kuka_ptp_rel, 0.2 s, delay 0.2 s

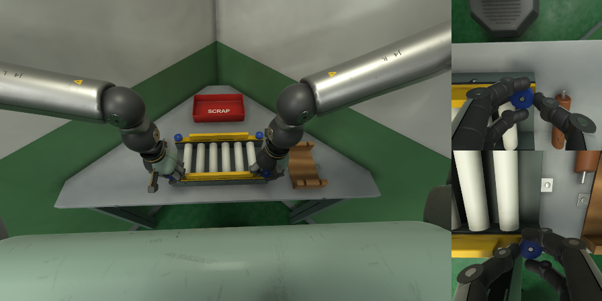R joints 110 32 -122 136 -63 -3 -86, 357 -143 90, 0 0 -100, 9 -100 0, 24, tips 0 -17 143, 23 3 141, 0 26 147, -23 3 141. L joints 106 41 -118 137 -69 -4 86, 358 178 89, 0 -1 -100, 10 99 -1, 25, tips 0 16 143, 23 -5 142, 0 -27 147, -23 -3 141. Torso joints 773. Base. Head -2 59. Camera 123 1 634, 51 -2 -86, -3 -100 0

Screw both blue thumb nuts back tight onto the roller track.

R: PTP_REL {A1 -0.95, A2 0.09, A3 1.28, A4 -0.04, A5 -1.52, A6 -0.37, A7 24.27}
R: GRIP(9.9)
R: SET_thumb({thumb_x 0.0, thumb_y -5.3, thumb_z 2.4})
R: SET_index({index_x 0.0, index_y 3.3, index_z 0.6})
R: SET_middle({middle_x 0.0, middle_y 3.0, middle_z 1.1})
R: SET_ring({ring_x 0.0, ring_y 1.4, ring_z 0.5})
L: PTP_REL {A1 1.08, A2 -0.26, A3 -1.24, A4 0.11, A5 1.33, A6 -0.06, A7 -23.91}
L: GRIP(9.7)
L: SET_thumb({thumb_x 0.0, thumb_y 5.4, thumb_z 2.4})
L: SET_index({index_x 0.0, index_y -2.5, index_z 0.1})
L: SET_middle({middle_x 0.0, middle_y -2.9, middle_z 1.1})
L: SET_ring({ring_x 0.0, ring_y -2.3, ring_z 1.1})
